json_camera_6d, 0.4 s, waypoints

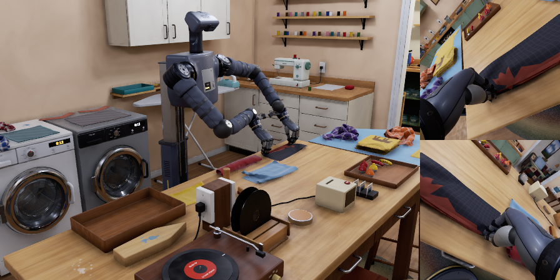R 306 65 2155, 1 95 31, 72 20 -66, 0, tips 14 41 125, 22 50 126, 2 49 125, -13 47 122, -27 49 109. L 470 12 2316, 2 95 31, -74 -20 64, 0, tips 17 -42 126, 23 -54 127, 5 -49 126, -13 -47 122, -28 -49 109. Base. Camera 734, -2 -95 -30
{"right": {"position": [0.306, 0.065, 2.155], "rotation": [0.690, -0.229, 0.686, 0.723, 0.203, -0.660], "gripper": 0.000, "thumb": [0.014, 0.041, 0.125], "index": [0.022, 0.050, 0.126], "middle": [0.002, 0.049, 0.125], "ring": [-0.013, 0.047, 0.122], "little": [-0.027, 0.049, 0.109]}, "left": {"position": [0.470, 0.012, 2.316], "rotation": [-0.673, 0.237, -0.701, -0.740, -0.195, 0.644], "gripper": 0.000, "thumb": [0.017, -0.042, 0.126], "index": [0.023, -0.054, 0.127], "middle": [0.005, -0.049, 0.126], "ring": [-0.013, -0.047, 0.122], "little": [-0.028, -0.049, 0.109]}, "base": [0.000, 0.000, 0.000]}

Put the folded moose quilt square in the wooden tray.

{"right": {"position": [0.339, -0.049, 2.082], "rotation": [0.690, -0.228, 0.687, 0.723, 0.173, -0.669], "gripper": 0.000, "thumb": [0.019, 0.077, 0.106], "index": [0.019, 0.029, 0.116], "middle": [0.005, 0.039, 0.120], "ring": [-0.013, 0.048, 0.122], "little": [-0.028, 0.049, 0.109]}, "left": {"position": [0.505, -0.103, 2.244], "rotation": [-0.674, 0.235, -0.701, -0.738, -0.162, 0.655], "gripper": 0.000, "thumb": [0.020, -0.082, 0.105], "index": [0.018, -0.029, 0.115], "middle": [0.005, -0.037, 0.120], "ring": [-0.013, -0.048, 0.122], "little": [-0.028, -0.049, 0.109]}, "base": [0.000, 0.000, 0.000]}
